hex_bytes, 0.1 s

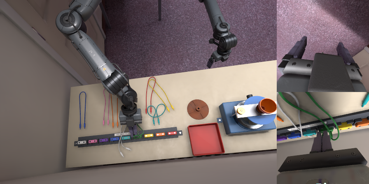R -121 810 104, 4 76 -65, 100 0 6, 7. L 375 1008 566, 0 100 0, -90 0 -44, 94. Base. Camera 1638, -12 93 35, 99 12 0

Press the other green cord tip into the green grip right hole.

82B7FC819800800800FFF800800800800800800000800800800
